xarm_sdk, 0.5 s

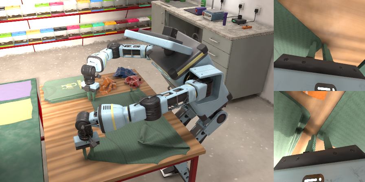R 581 -247 794, 1 0 -100, -71 71 0, 25. L 707 271 794, 0 0 -100, 100 0 0, 22. Base. Camera 803 1219 1693, -30 -81 -50, -93 36 -2
right.set_servo_cartesian([580.6, -246.7, 794.3, -179.9, 0.4, -135.0])
right.set_gripper_position(190)
left.set_servo_cartesian([706.9, 271.4, 794.0, -179.7, -0.2, 89.8])
left.set_gripper_position(167)
base.move(0.0, 0.0, 0.0)

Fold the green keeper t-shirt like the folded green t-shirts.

right.set_servo_cartesian([576.3, -241.5, 791.4, -179.7, 0.5, -134.9])
right.set_gripper_position(83)
left.set_servo_cartesian([701.3, 272.1, 791.1, -179.8, -0.3, 89.9])
left.set_gripper_position(72)
base.move(-0.2, 0.0, 0.0)
